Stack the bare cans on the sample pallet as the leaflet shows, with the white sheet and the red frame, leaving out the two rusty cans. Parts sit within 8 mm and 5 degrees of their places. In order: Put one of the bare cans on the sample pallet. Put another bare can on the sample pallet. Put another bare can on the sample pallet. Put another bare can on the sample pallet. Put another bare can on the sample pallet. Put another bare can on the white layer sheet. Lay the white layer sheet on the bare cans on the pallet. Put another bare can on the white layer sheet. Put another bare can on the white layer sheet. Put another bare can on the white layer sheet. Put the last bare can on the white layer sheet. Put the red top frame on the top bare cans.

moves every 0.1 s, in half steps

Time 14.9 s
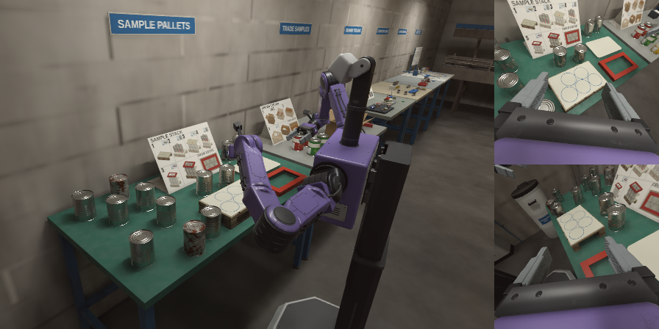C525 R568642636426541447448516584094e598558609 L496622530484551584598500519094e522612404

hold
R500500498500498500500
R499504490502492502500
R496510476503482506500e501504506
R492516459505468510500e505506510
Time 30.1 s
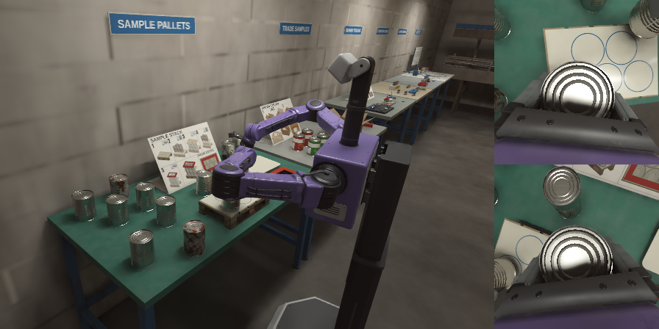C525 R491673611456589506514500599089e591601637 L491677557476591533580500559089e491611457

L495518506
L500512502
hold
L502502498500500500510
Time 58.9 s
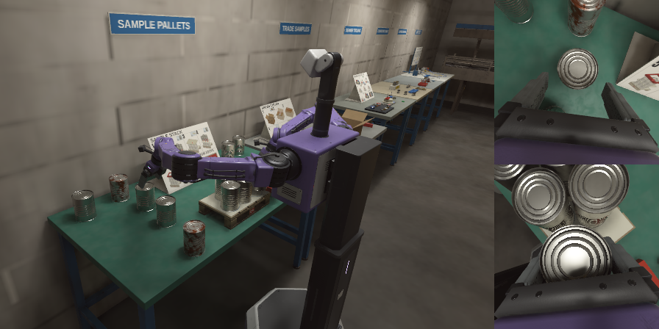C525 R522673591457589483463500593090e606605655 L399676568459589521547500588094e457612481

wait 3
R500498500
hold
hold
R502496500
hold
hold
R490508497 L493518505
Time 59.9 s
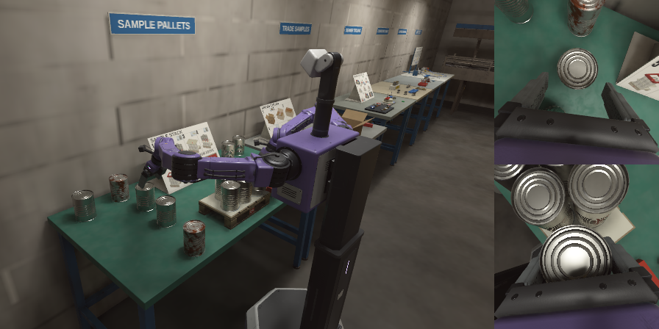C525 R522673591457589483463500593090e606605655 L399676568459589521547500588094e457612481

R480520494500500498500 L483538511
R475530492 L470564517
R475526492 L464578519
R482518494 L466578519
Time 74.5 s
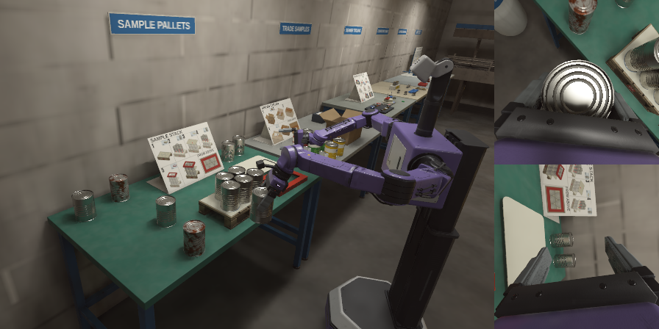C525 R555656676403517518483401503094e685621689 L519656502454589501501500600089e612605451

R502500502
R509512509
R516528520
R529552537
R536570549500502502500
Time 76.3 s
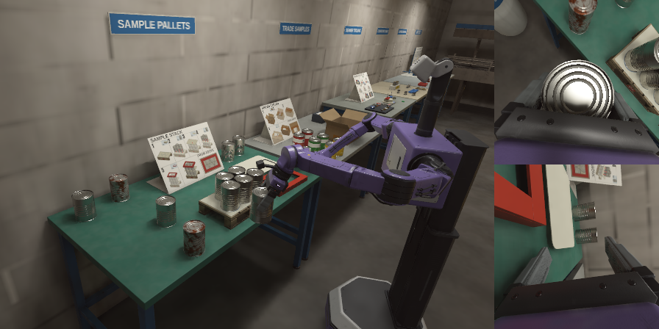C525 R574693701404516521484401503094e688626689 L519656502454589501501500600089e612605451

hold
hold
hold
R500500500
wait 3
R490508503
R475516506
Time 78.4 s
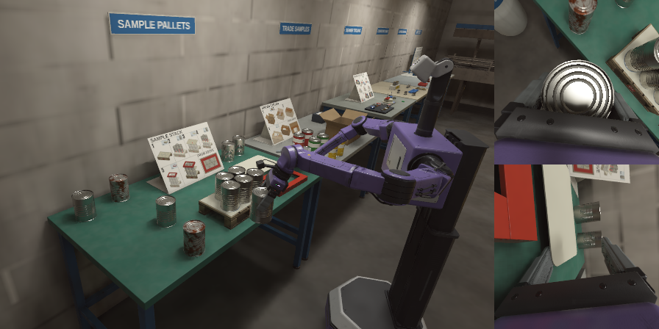C525 R558698704404516522484401503067e673631686 L519656502454589501501500600089e612605451

R502500500500500500460
hold
R502498500
hold
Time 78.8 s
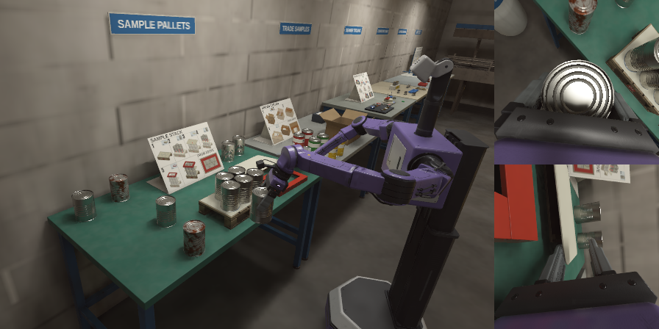C525 R558698704404517522484401503042e673631686 L519656502454589501501500600089e612605451

R502498502500500500460
R502498500500500500460
R502498500500500500488
hold
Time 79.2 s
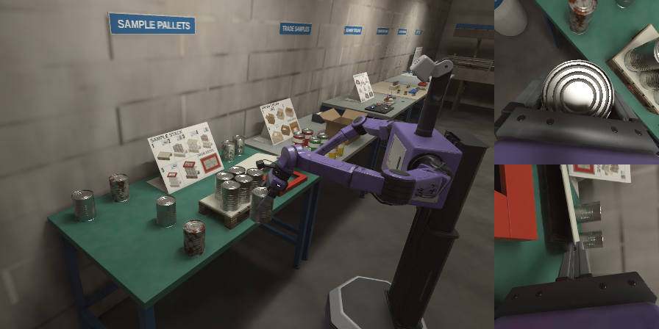C525 R559698704404517522483401503002e673631686 L519656502454589501501500600089e612605451

R502494500
R502480500
R500466498
R499456488
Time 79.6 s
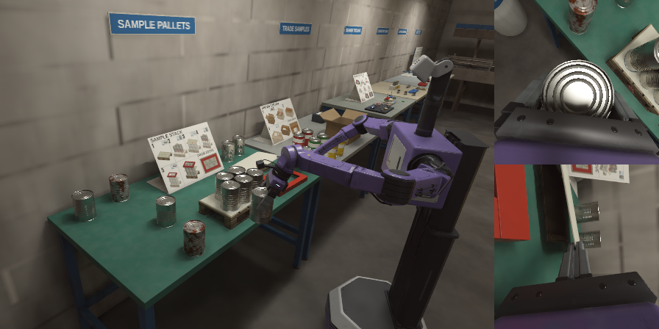C525 R558695704404517522483402503002e674630686 L519656502454589501501500600089e612605451

R496454474500500504500
R492446451499500506500e522490506
R488438431499498506500
R486428410499498506500
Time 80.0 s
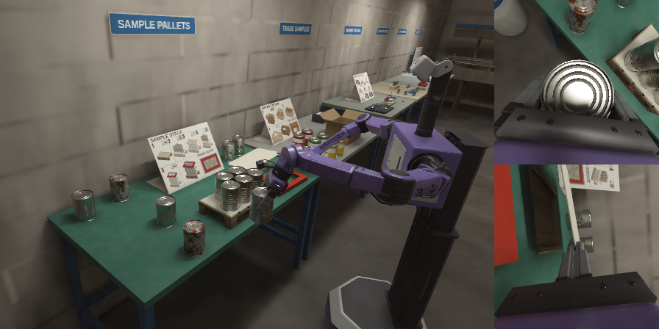C525 R557686696404516522484401503002e678628687 L519656502454589501501500600089e612605451

R483420400501498508500
R481418394501498508500
R479420392501498508500
R479422392499496508500
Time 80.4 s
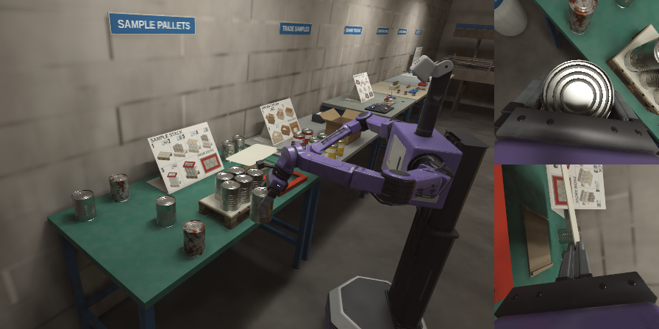C525 R553672677403513522488401503002e678625688 L519656502454589501501500600089e612605451

R477424392501496508500
R478430390501496508500
R476434385501498508500
R476442381501498508500e439502481
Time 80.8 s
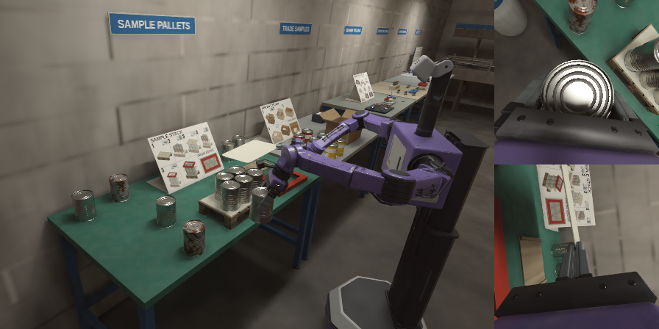C525 R549660658403509521491400502002e671623686 L519656502454589501501500600089e612605451

R475450379501498508500
R475462375501496508500
R473474375499496508500
R471486371499496508500
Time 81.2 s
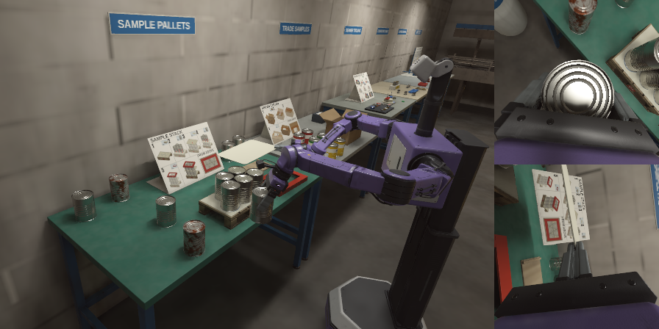C525 R544654636402505520495400501002e658623681 L519656502454589501501500600089e612605451

R471496371499496508500e407518438
R471506371501498508500e410524430
R473516373501498506500e415528422
R475520375501498506500e419528415
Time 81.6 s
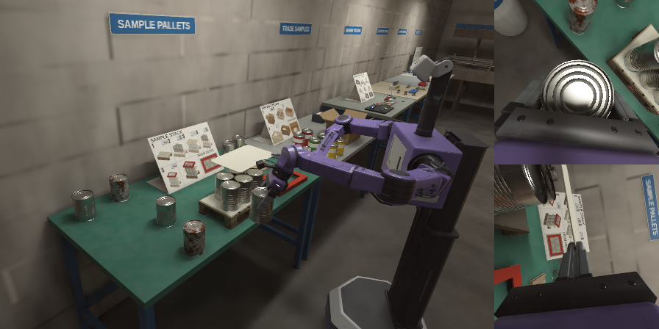C525 R539656614402501519499400500002e642626669 L519656502454589501501500600089e612605451

R477524379499496506500e429526413
R480520390e441524416
R482518406e454522426
R488512429500498502500e467520439
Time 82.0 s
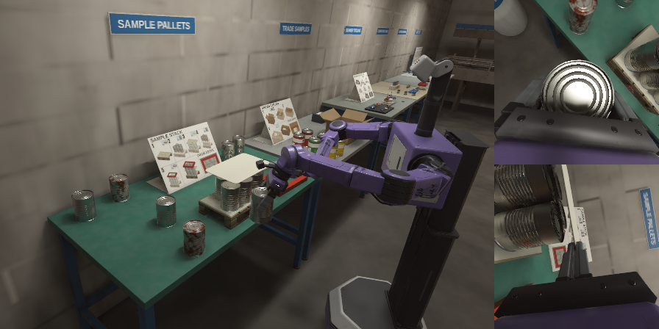C525 R535660595402499518501400500002e630631654 L519656502454589501501500600089e612605451

R492508449
R496502472
hold
hold
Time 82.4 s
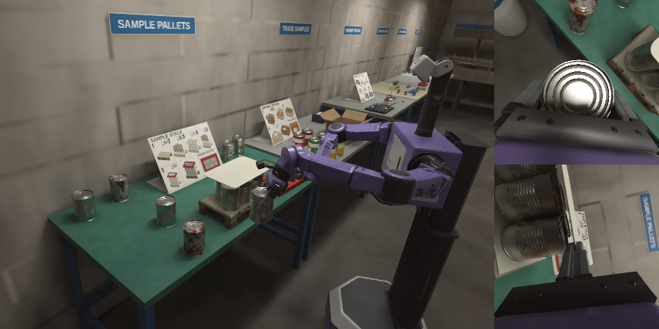C525 R534660590402499518501400500002e628632649 L519656502454589501501500600089e612605451

hold
hold
hold
R504496500500502502500
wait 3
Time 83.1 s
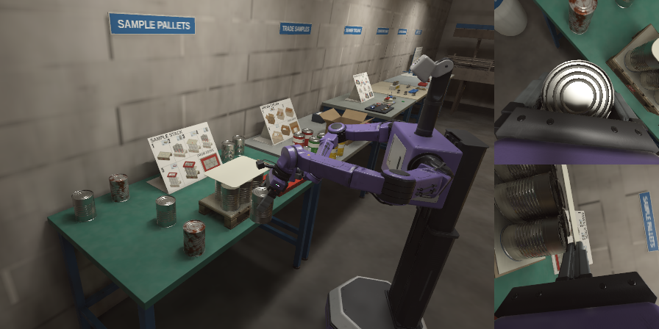C525 R534660590402499519501400500002e627632648 L519656502454589501501500600089e612605451

R496510500
R490522501
R490530501
R494528501500502500500
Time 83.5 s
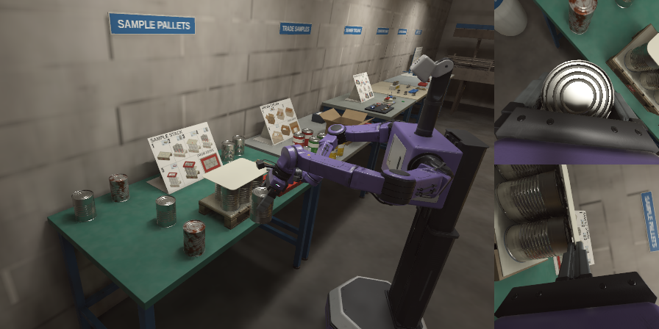C525 R532664590402499519501400500002e627634647 L519656502454589501501500600089e612605451

R500522500
R502514498
R504506500500500502500
R502500500500500500527
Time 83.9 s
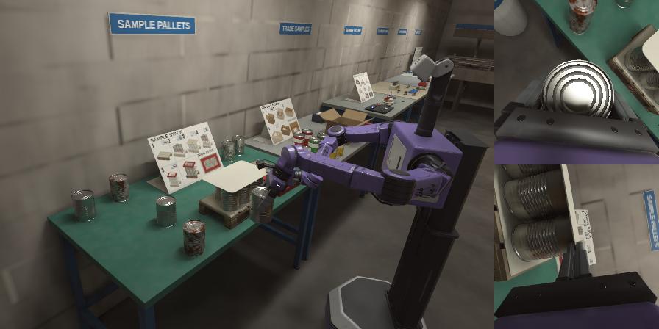C525 R532667590402499519501400500005e627635645 L519656502454589501501500600089e612605451

hold
R502498502
hold
R506500501
R522498498
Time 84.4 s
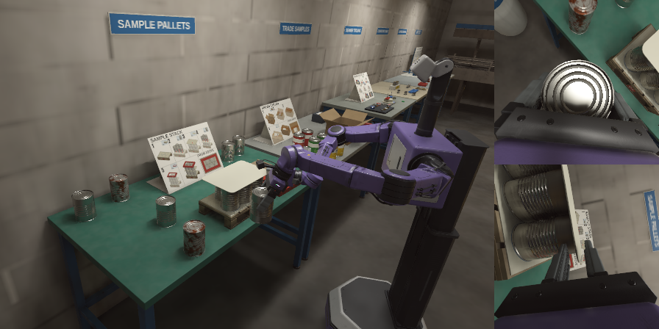C525 R532667590402500519500400500029e627635646 L519656502454589501501500600089e612605451

R543498494
R555496493e508498519
R556494497e510500521
R547484516
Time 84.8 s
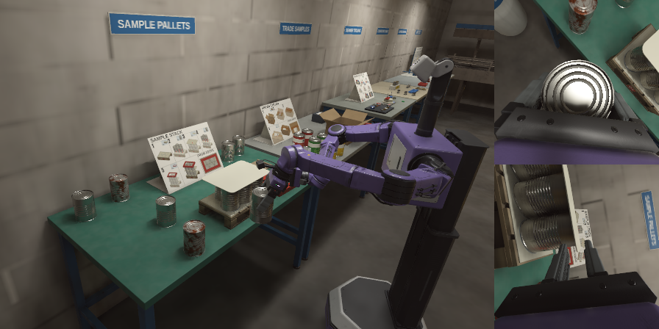C525 R540666589402500519500400500029e628635648 L519656502454589501501500600089e612605451

R539470538
R538450566
R545434584
R550424597
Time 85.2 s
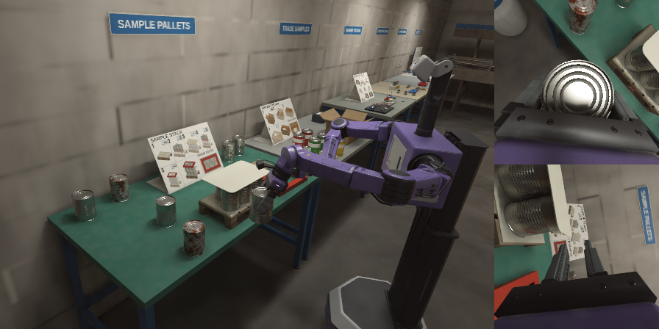C525 R548658600402500519500400500029e633630659 L519656502454589501501500600089e612605451

R549420601e580458595
R547420601
R546420598
R542428590
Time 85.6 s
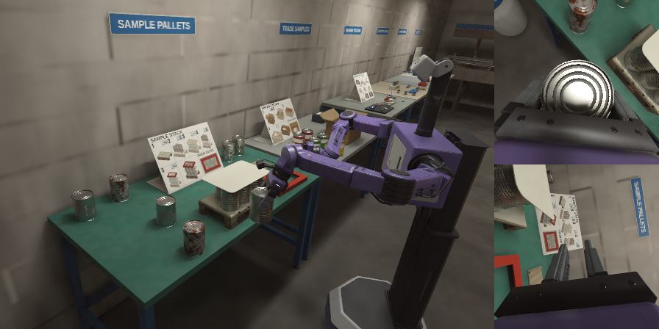C525 R556644617402500519500400500029e648622675 L519656502454589501501500600089e612605451

R539438578
R531452561
R522464542
R512478525
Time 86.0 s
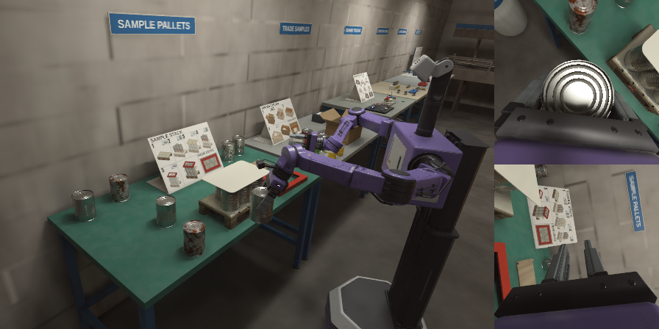C525 R561636627402500519500400500029e662618683 L520656502454589501501500600089e612605451

hold
hold
hold
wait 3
R502502500
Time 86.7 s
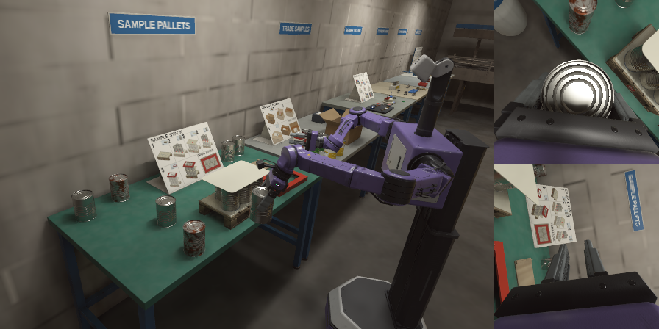C525 R561636628402500519500400500029e663617684 L519656502454589501501500600089e612605451

hold
hold
hold
B501500500
B506500500
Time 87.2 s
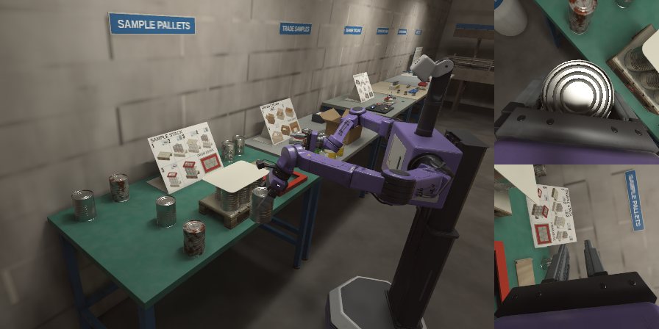C525 R561636628402500519500400500029e663618684 L519656502454589501501500600089e612605451

B516500499
B528500497
R494502501500500500500 B540499491
B550499488
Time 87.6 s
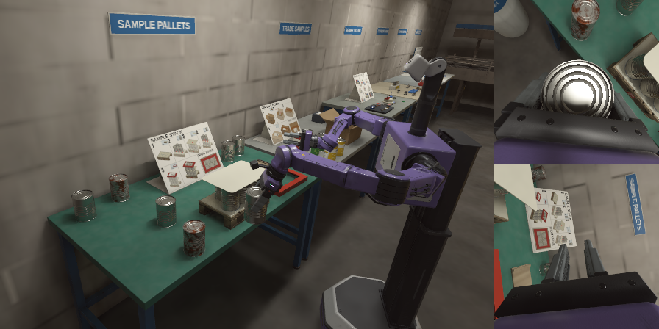C525 R551635627402499518501400500029e652618685 L511655500454589500500499600089e604605451

B558498489
B565498490
B570498491
B572498494
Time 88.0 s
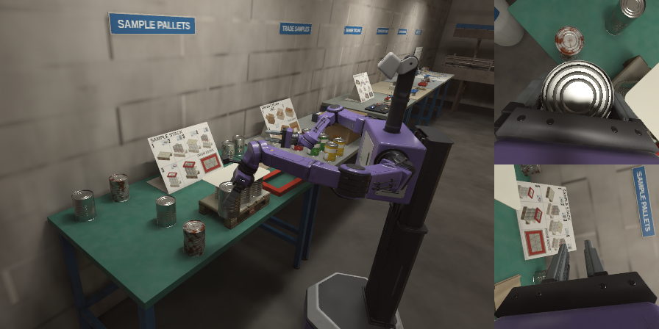C525 R531636633402499519501400500029e629618690 L489655507454589501501500600089e578605457

B572498495
B570498495
B566498497
B559498498
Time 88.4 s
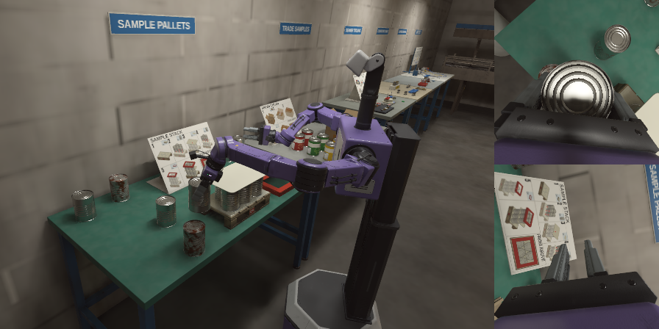C525 R500636641402500521500400500029e603618696 L457656516454589502503500600089e549605464

B551498500
B541498502
B530498503
B518498504
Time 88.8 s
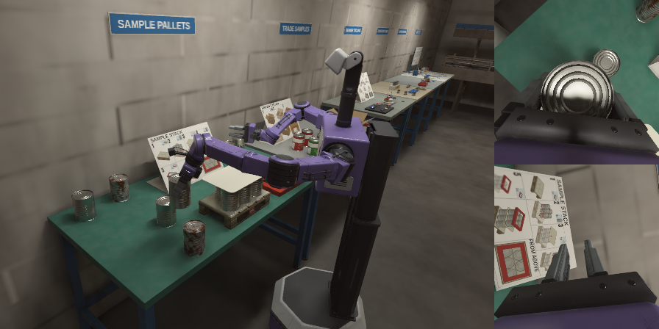C525 R483636646402500521500400500029e587618699 L439656521454589502503500600089e531605468

hold
hold
hold
hold
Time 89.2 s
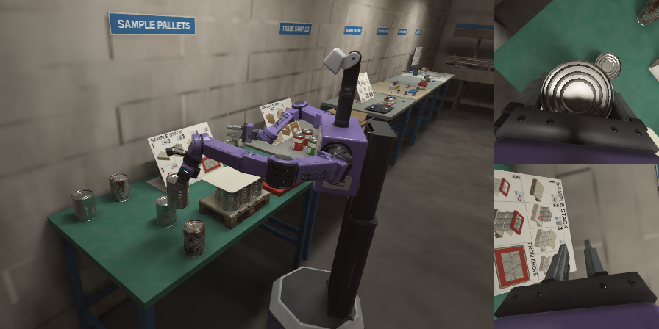C525 R482636644402499520501400500029e584618699 L439656519454589501502499600089e531605467

hold
hold
hold
hold
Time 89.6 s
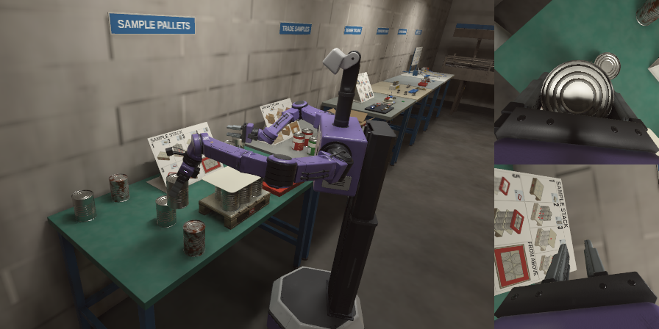C525 R482636645402499521501400500029e585618700 L438656519454589501503500600089e530605467

hold
hold
hold
L513488515 B500500500
